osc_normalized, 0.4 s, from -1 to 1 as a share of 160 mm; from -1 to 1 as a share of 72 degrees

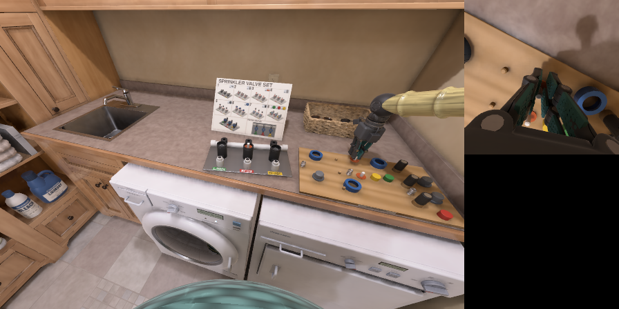R 785 -500 59, 0 0 -100, -2 -100 0, 11. Base. Camera 135 7 558, 76 7 -65, 10 -100 0

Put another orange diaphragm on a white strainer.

[-0.007, 0.303, 0.274, 0.002, -0.001, 0.000, 1.00, 0.000, 0.000, 0.000]
